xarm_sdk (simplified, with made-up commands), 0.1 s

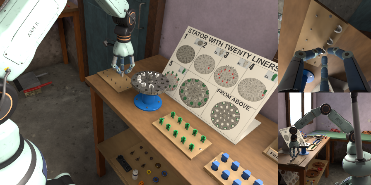R 492 215 46, 0 0 -100, 100 3 0, 19, tips 0 -17 146, 15 9 147, -15 8 146. Base. Camera 16 -510 568, 50 62 -60, 81 -59 7
arm.set_servo_cartesian([492.0, 215.1, 46.2, 179.9, 0.0, 91.7])
arm.set_gripper_position(111)
arm.move_thumb(0.0, -17.3, 146.2)
arm.move_index(15.1, 8.7, 146.5)
arm.move_middle(-15.1, 8.3, 146.1)
base.move(0.0, 0.0, 0.0)

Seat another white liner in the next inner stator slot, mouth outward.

arm.set_servo_cartesian([492.0, 215.1, 39.6, 179.8, -0.1, 91.7])
arm.set_gripper_position(110)
arm.move_thumb(0.0, -17.4, 146.2)
arm.move_index(15.7, 8.6, 146.7)
arm.move_middle(-14.5, 8.5, 146.1)
base.move(-0.1, 0.2, 0.0)
